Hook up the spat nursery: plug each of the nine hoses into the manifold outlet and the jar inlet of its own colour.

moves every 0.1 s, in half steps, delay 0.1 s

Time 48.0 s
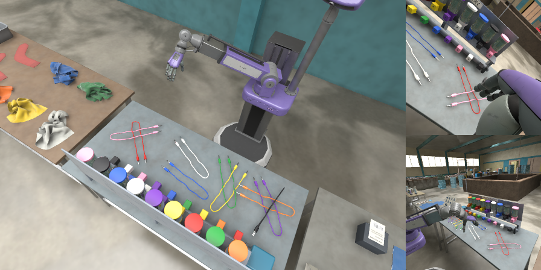C556 R473738524500600499448499414093t515490622i521603619m504605623r487605619l472601598e507697548

hold
Rm500499500
Ri498500500m500485501r500493502l500498501
Ri496500500m500461494r500464501l501481507
Ri495500500m501443477r501442485l504457503
Rm502450466r503440464l509440482
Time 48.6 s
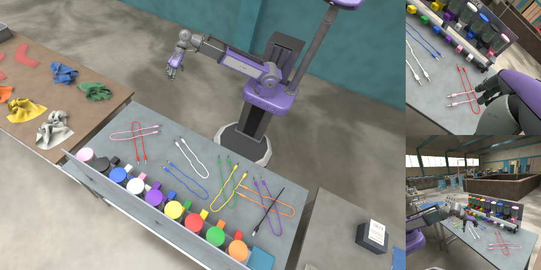C556 R473738524500600499448499414085t515490622i518603619m504577621r487582623l472590604e507697548

Rm502471471r504463462l509452467
Rm501489484r503485473
Rm501497494r501496488l502495487
Rr500499495l502499498
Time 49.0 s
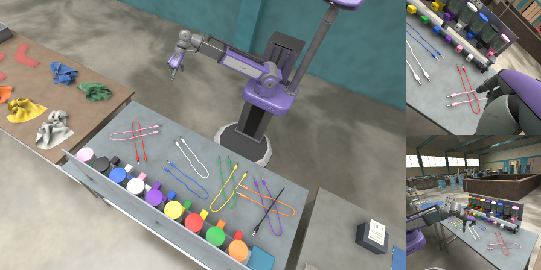C556 R473738524500600499448499414065t515490622i516603619m506537589r491532582l481533575e507697548

Rr500499497l501499497
hold
Rl501500498e500498500
Rl501500499e500496498
Re502494500
Re504494500
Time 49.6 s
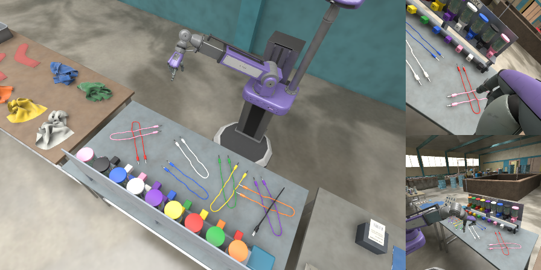C556 R473738524500600499448500414065t515490622i516603619m507537587r491531578l481532571e507696548

Re502496500
Re502494498
R502498498e502494498
hold
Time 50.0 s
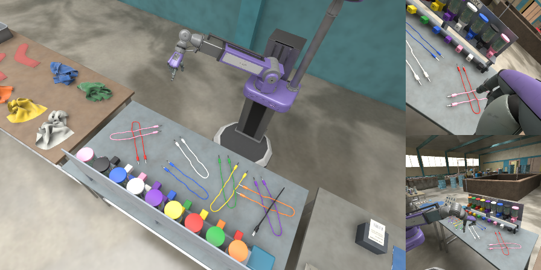C556 R473738524500600499448499414065t515490622i516603619m507537587r491531578l482532571e508695548

R502498500e502496498
hold
hold
hold
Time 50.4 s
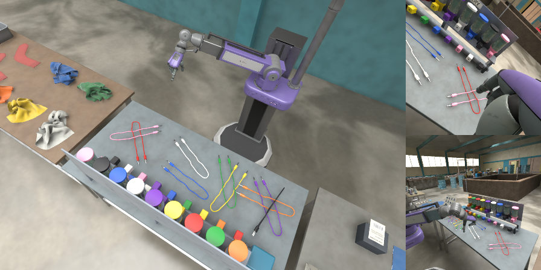C556 R473738524500600499448499414065t515490622i516603619m507537587r491531578l482532571e508694548

hold
hold
R509502487502496502500t500501500i500499500
R520510474504492504500t500505500i499496501
R536520451505486508500t500508500i499493502
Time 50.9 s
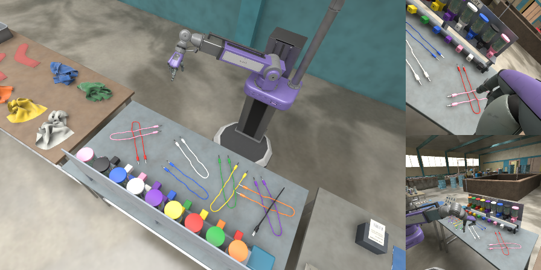C556 R473738524500600500449500414065t515490622i516603619m507537587r491531578l482532571e509695548

R550528432505482510500t500510500i500491503
R563534415505478510500t500511500i500493502
R570538405505474508500t500511500i500493502
R570538403504474504500t500511500i500492501
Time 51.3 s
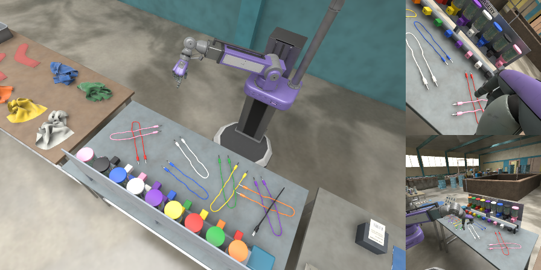C556 R482743511493600503459500409049t515501622i515594621m507537587r491531578l482532571e517699537

R570538401500472500500t500509500i500490501
R569538399498474496500t500507500i500490501
R567538399499474492500t500505500i500490501
R565538397499474490500t500504500i500489500
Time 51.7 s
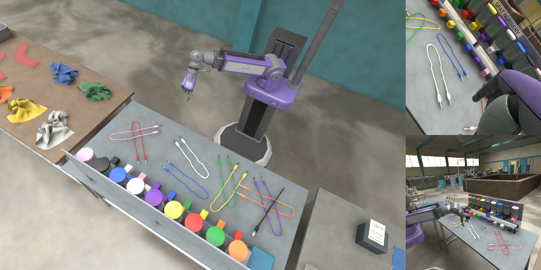C556 R495751492491600504477501403032t515513622i515583623m507537587r491531578l482532571e527706522

R565536399497474488500t500504500i500491500
R568536401497476486500t500506500
R572534406499478486500t500507500i500494500
R576534408499478486500t500507500
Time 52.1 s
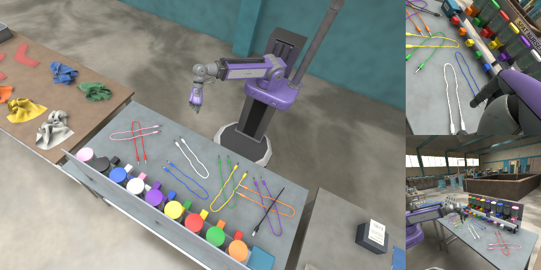C556 R509759471498600502494502400020t515519622i515571623m507537587r491531578l482532571e531712506

R580532410499478486500t500503500
R587532415501478484500t500504500
R591530421501480484500t500503499i500496500m500500499r500500499
R596530426501480482500t501510497i501490498m500499497r500499497l501500498
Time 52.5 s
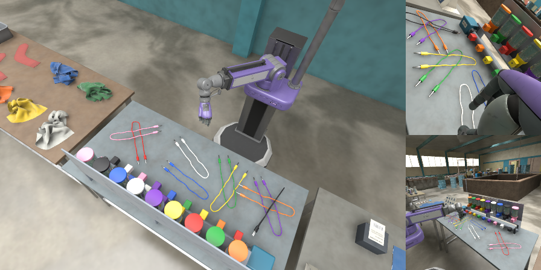C556 R525766453507600504510503401012t515525622i515567623m507537587r491531578l482532571e537718491

R600530428503480482500t500502500i500501500m499500500r500500499l501500500
R604530432503480484500m500500501
R605530439503482484500i499506501r500500501
R607528443503482484500
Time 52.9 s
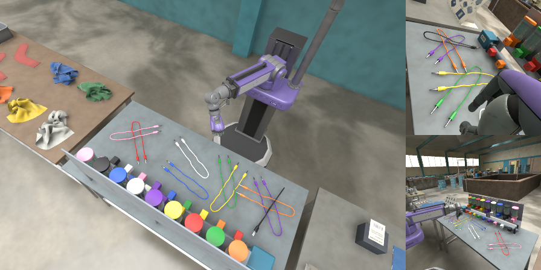C556 R544772439516598508524504403006t515529622i516565622m506536587r491531577l482532570e546723477

R609528447503482486500
R610528451505482486500
R614530455505482486500
R616530457505480486500
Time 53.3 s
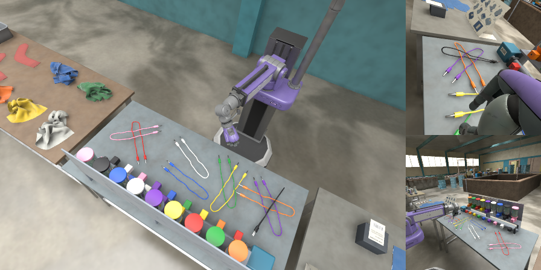C556 R566778428523596514536505407009t515528622i515567623m507536587r491531578l482532570e558729464

R616530459505480488500
R616528461505480488500
R616530461505482488500
R616530459507482489500
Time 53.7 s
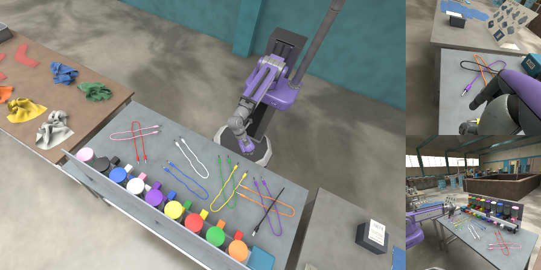C556 R590784419528594522549505413009t515528622i515567623m507536587r491531578l482532570e572735453

R614532457507480491500
R614532453507478491500
R612532453505480490500
R613532449507480493500
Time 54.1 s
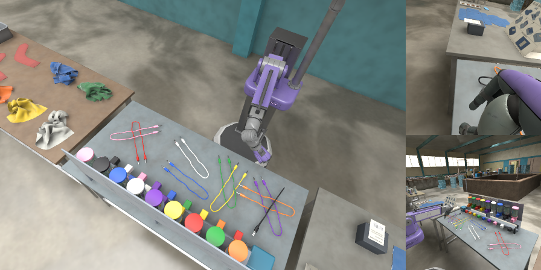C556 R613791411530591530561506421009t515528622i515567623m507536587r491531578l482532570e586742439

R611532447507480493500
R609534445507478493500
R607534443507478493500
R607534439507478493500
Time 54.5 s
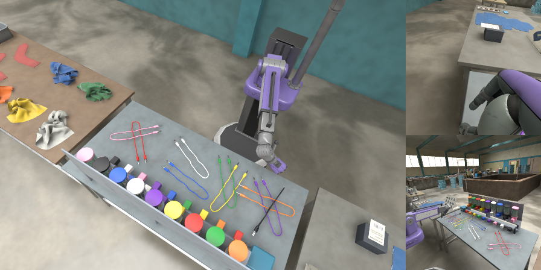C556 R635798401528587539573507432009t515528622i515567623m507536587r491531578l482532570e602749422

R603534438506480495500
R597532442506482495500
R587528449506484495500
R563520461504488496500
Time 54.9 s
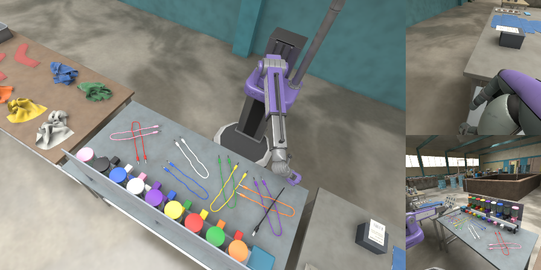C556 R656805389525584548582508444009t515528622i515567623m507536587r491531578l482532570e619757403

R540512473502492498500
R519504488500496498500
hold
hold
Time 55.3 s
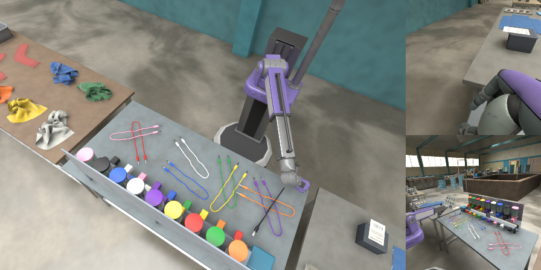C556 R665808383523583552586508450009t515528622i515567623m507536587r491531578l482532570e627761393

hold
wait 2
R498496504
hold
hold
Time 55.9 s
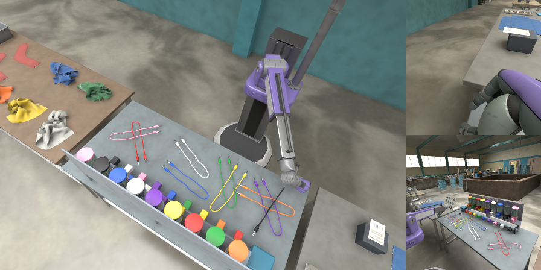C556 R665808383523583551586507450009t515528622i515567623m507536587r491531578l482532570e627761393

hold
hold
B502495500
B505487500
B509477500
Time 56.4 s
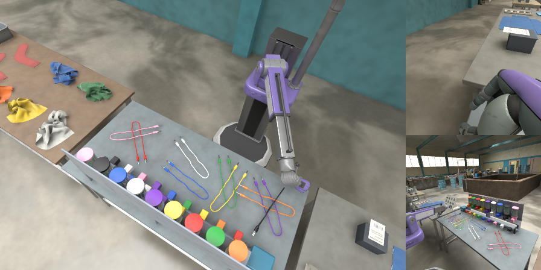C556 R664808383523583551586507450009t515528622i515567623m507536587r491531578l482532570e626760394

B513468500
B516460500
B518453499
B520447499
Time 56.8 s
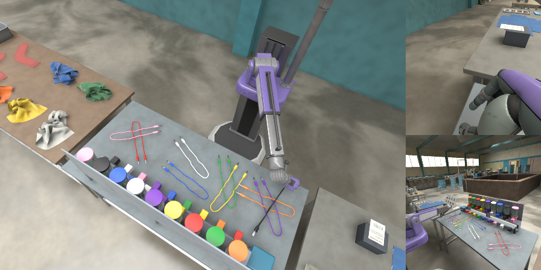C556 R648808386523583551586507450009t515528622i515567623m507536587r491531578l482532570e612760396

B523442500
B524439500
B525437499
B525436499
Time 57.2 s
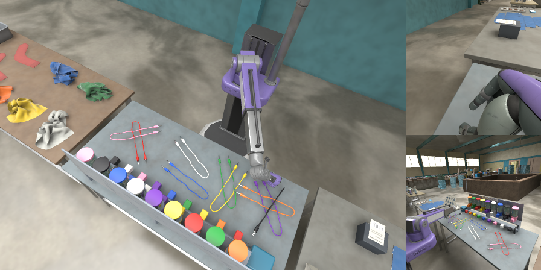C556 R621808390523583551586507450009t515528622i515567623m507536587r491531578l482532570e587760400

B525437500
B524440500
B522443499
B520448499
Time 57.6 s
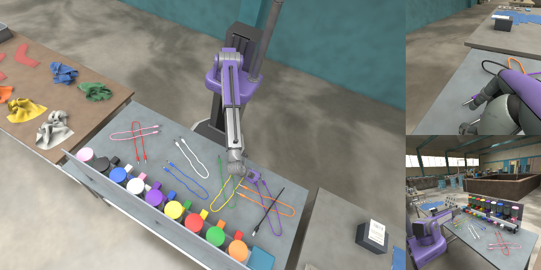C556 R592808395523583551586507450009t515528622i515567623m507536587r491531578l482532570e558761405

B518454500
B515462500
B512470500
B508478500
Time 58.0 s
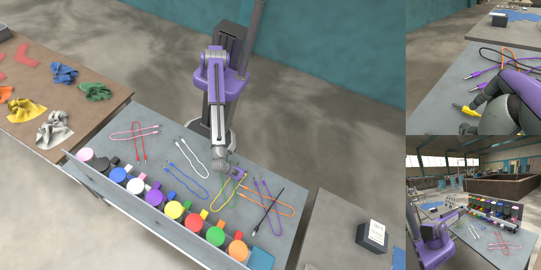C556 R572808398523583551586507449009t515528622i515567623m507536587r491531578l482532570e536761409

B504488500
hold
hold
hold
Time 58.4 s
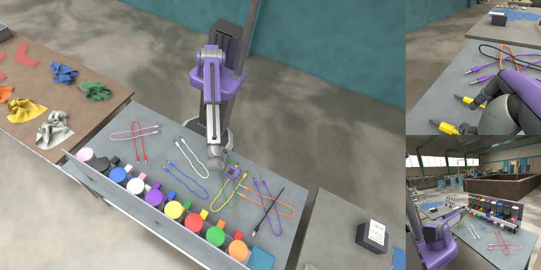C556 R568808399523583551586507449009t515528622i515567623m507536587r491531578l482532570e530761410

hold
hold
R499502508
R503510516500502500500
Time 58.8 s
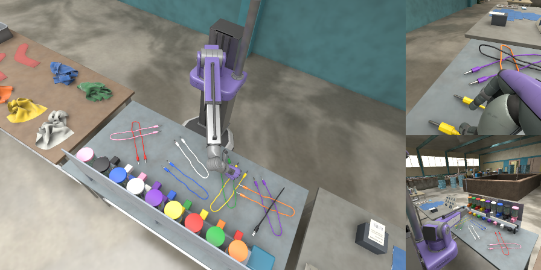C556 R568808399523583551586507449009t515528622i515567623m507536587r491531578l482532570e530760410

R504522528
R503530536500504500500
R505538541
R505540539
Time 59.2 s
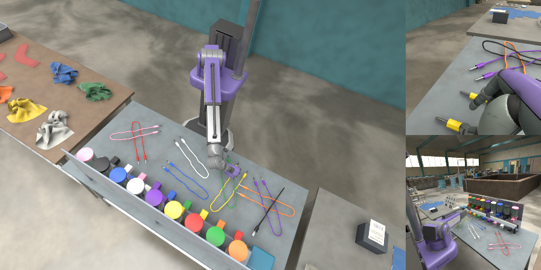C556 R569813405524583551585507448009t515528622i515567623m507536587r491531578l482532570e530764415

R504536526498502500500
R503528516
R501520508
R502512504
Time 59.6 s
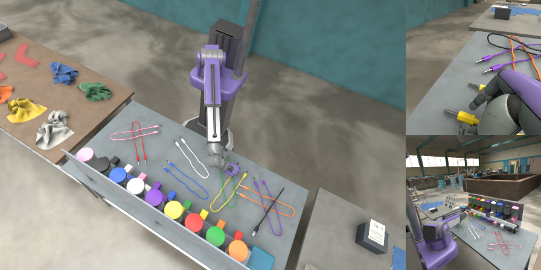C556 R570820409525583550584507447009t515528622i515567623m507536587r491531578l482532570e531770420

hold
R500500502
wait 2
R498500502
R498504502
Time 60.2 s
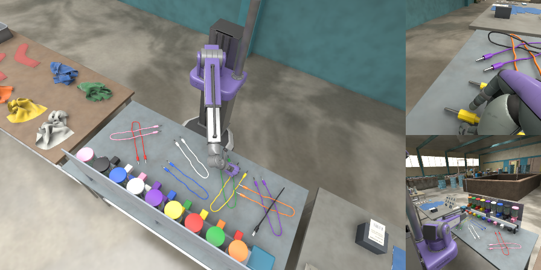C556 R570821409525583550584507447009t515528622i515567623m507536587r491531578l482532570e531772421

R498508502
R500510502
R500510502
R500510502
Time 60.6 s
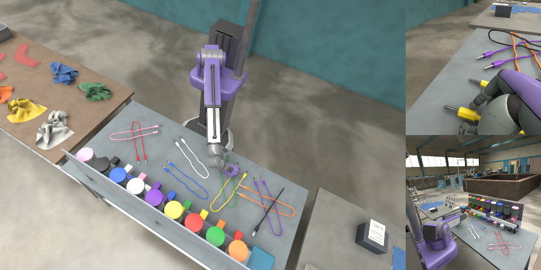C556 R570823410525583550584507447009t515528622i515567623m507536587r491531578l482532570e531773421

R498506502
R500498502
hold
hold
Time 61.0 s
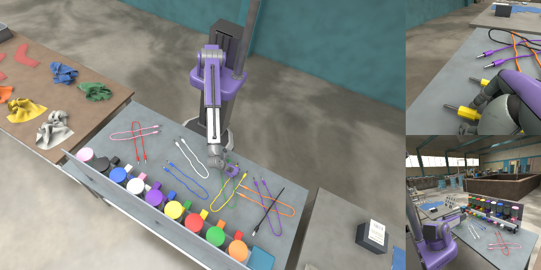C556 R570824410525583550584507447009t515528622i515567623m507536587r491531578l482532570e531774421

R498498502
Ri500501500
hold
Rt500501500i500499500
Rt500504500i501495500
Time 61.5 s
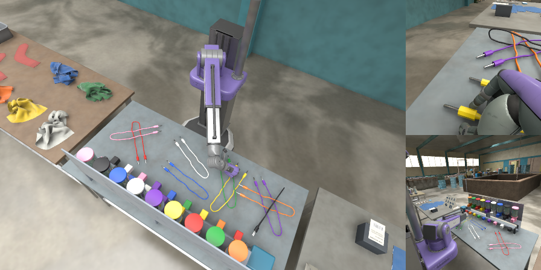C556 R570824410525583550584507447009t515528622i515567623m507536587r491531578l482532570e531774421

R498498500502500498500t500505500i501494499
Rt500505500i501495499
R500498502500500500500t500505500
Rt499504500i499502501
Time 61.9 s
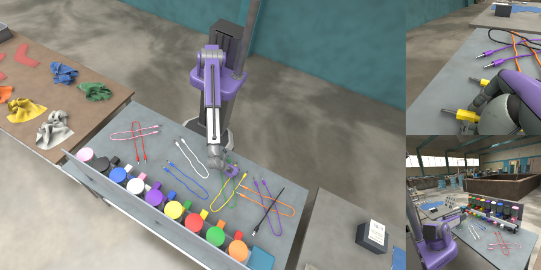C556 R570824409525582551584507447001t515533622i516562622m507536587r491531578l482532570e531775420

R500498502500500500500t500504498m500500499r500500499
Rt501512495i501491498m500499496r500499496l501500497
Rt502520490i503481494m500498496l502499496
Rt502519491i503480493m500498496r500499496
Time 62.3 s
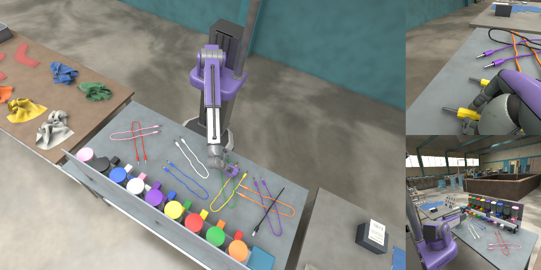C556 R570824409525582551584507447000t516538621i516563622m507536585r492531576l482532569e531774420

Rt502519491i503479493m500498496r500499496l502499496
Rt502518492m500498496r500499496l501499496
Rm500499496r500499496l501499496
Rm500499496r500499496l501500496
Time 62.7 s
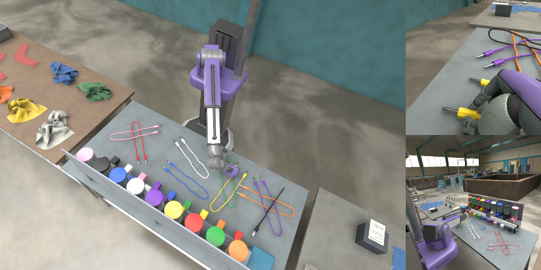C556 R570824409525582551584507447000t516538620i516562622m507533580r492529572l483530563e531775420

Rm500499496r500499496l501500497
Rm500499496r500499496l501500498
R498496502t503523489i505474491m500499496r500499496l500500498
R498488502t504528485i506468487m500499496r500500496
R498476502502502498500t504529484i506467486m500500496l500501499
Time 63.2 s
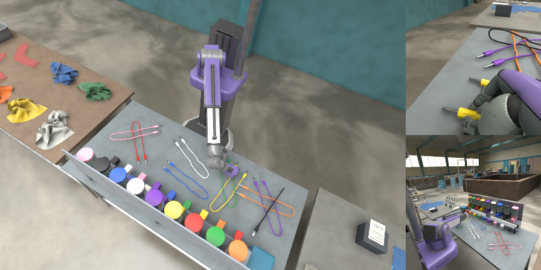C556 R570824410525582551584507447000t516538620i516562622m507532574r492528567l483530559e531774420

R500456502502504498500t504531483i506466485r500500497l500501499
R498436500504508496500m500501498r500500497
R496410500509514493500
R494392498515522489500
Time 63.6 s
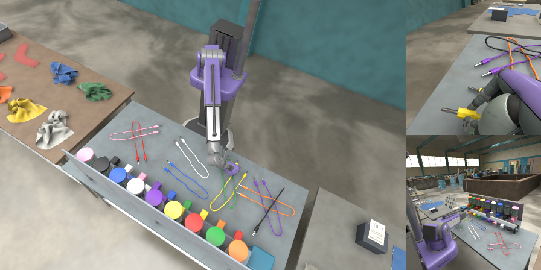C556 R570814409529581552582507444000t515539621i517562622m507533571r492528564l483531557e530768421

R494380500519530486500
R494370498520536482500
R492366495520538478500
R493368493520540478500t507531483r500501498
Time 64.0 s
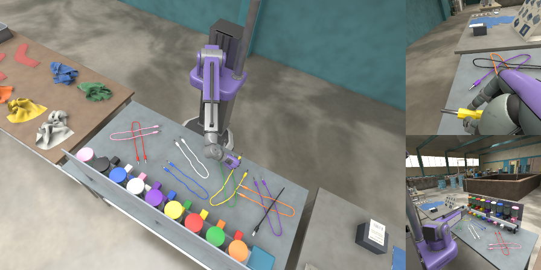C556 R569790408548571553570506429000t514539621i517562622m507533570r492528564l483531557e525753424

R493368491518546475500
R493370491514552475500
R493370487512558473500
R495372484510562471500
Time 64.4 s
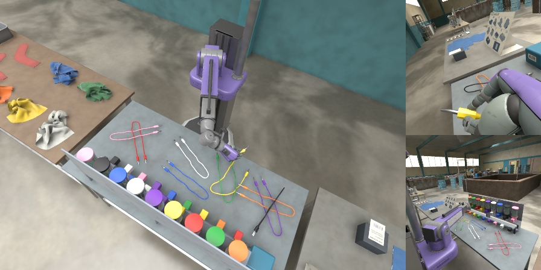C556 R569763406573556540544506411000t515539621i517562622m507533570r493529563l483531556e520737433

R498374478506566470500
R498376472502566472500
R501376466498566472500
R505378460496566472500
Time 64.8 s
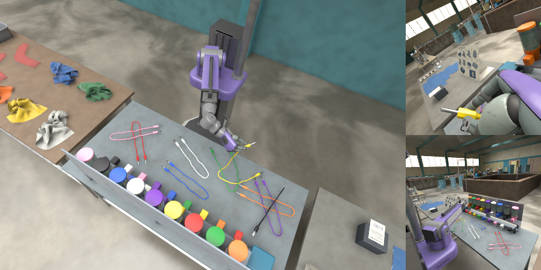C556 R569738399592539505504505400000t515539621i517562622m507533570r493529563l483531556e521723448

R508380454494568471500
R510384457492566473500
R509394467490558479500
R510404479489552483500
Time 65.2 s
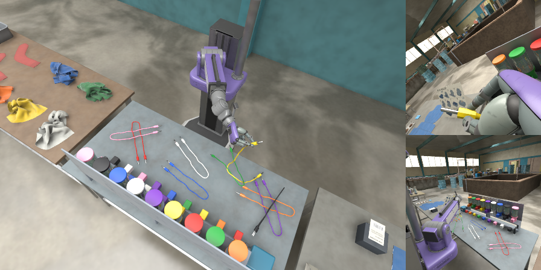C556 R570715389590522464462505408000t515539621i517562622m507533570r493529563l483531556e531711458

R509410489489548487500
R506412500489546489500t507530483i505466485
R503412510491544491500
R502410518491546493500
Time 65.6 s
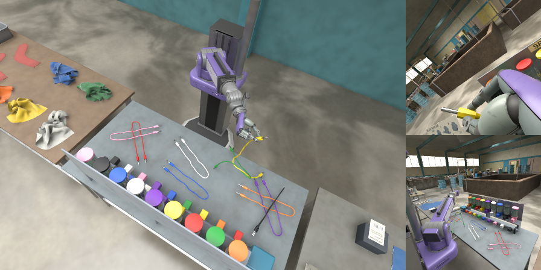C556 R571698386576513436435504424000t516539621i517562622m507533570r493529563l483531556e544702463

R500396530490552495500
R495380542488560495500
R490370547488564497500
R486368547490564499500
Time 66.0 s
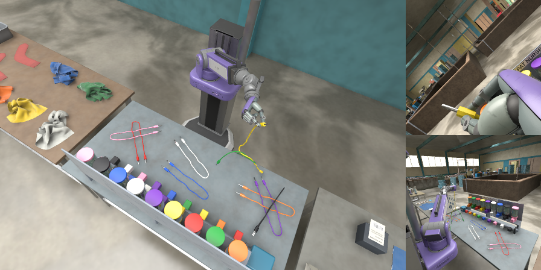C556 R570677392549507413413503451000t517539621i516562622m507533570r493529563l483531556e559688470

R487366539492564499500
R486364527494564500500
R485368509496562502500
R481370490498562502500
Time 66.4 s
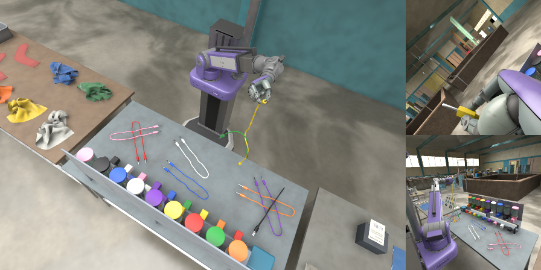C556 R566651398509504400400502491000t518538621i516562622m507533570r493529563l483531556e576668470

R476374470500560502500
R472382455500558502500
R470392447498552502500
R472408448498544502500
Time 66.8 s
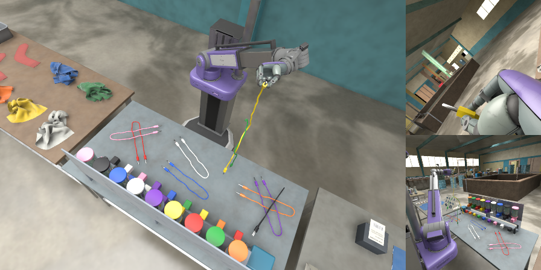C556 R560628392470505405405500531000t518538621i516562622m507533570r493529563l483531556e589645452

R479434460500532502500
R486456477500522502500
R493478491
Rt503530483i506466485
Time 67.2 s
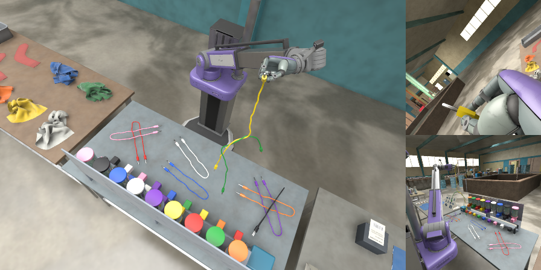C556 R555616385451504413413500549000t518538621i516562622m507533570r493529563l483531556e594632434

hold
R498498502
hold
hold
